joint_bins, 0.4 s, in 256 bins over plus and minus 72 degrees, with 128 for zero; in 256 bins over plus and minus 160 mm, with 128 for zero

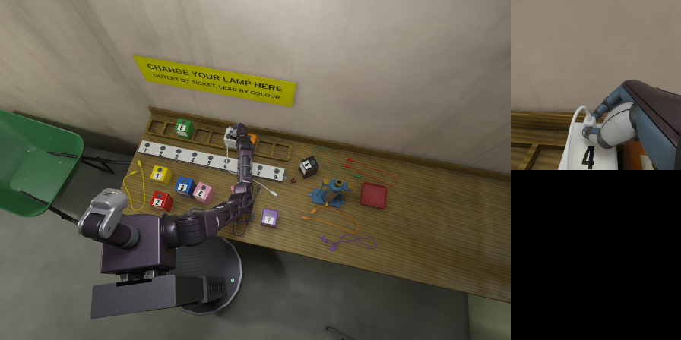R joints 22 32 -3 72 49 -40 33, 615 -323 129, 43 55 -72, 83 -56 6, 3, tips 14 29 104, 13 51 106, 6 38 52, -9 36 47, -18 35 43. Torso joints 815. Base. Camera -120 -359 1387, 37 -4 -93, -13 -99 -1

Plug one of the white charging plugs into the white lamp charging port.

136 128 120 134 100 107 142 0 128 127 128 128 128 128 128 128 128 128 128 128 128 128 128 128 128 128 128
